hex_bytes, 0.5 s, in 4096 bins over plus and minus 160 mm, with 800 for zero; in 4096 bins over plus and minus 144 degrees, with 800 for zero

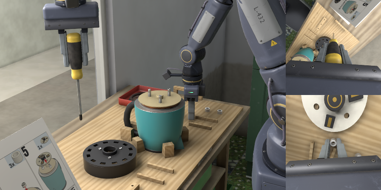R 157 625 1350, 1 100 0, 15 0 99, 17. L -151 274 885, 1 100 -1, -99 1 -11, 29. Base. Camera 652, -1 38 93, 100 2 0

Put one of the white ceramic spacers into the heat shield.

7FC7FE67F800800800E6E800800800800800800FF9800800800
